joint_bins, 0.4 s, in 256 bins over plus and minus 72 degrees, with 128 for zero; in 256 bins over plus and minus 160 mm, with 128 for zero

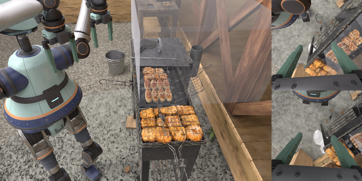R joints 154 3 -102 73 -26 102 -110, 283 30 1325, 0 0 -100, 0 100 0, 80. L joints 27 138 20 116 -25 106 -147, 196 287 1286, 0 0 -100, 0 100 0, 80. Torso joints 383. Camera 897 -269 1744, -50 56 -66, 75 66 0

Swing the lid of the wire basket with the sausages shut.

128 128 128 128 128 128 128 255 121 121 125 130 100 121 134 223 128
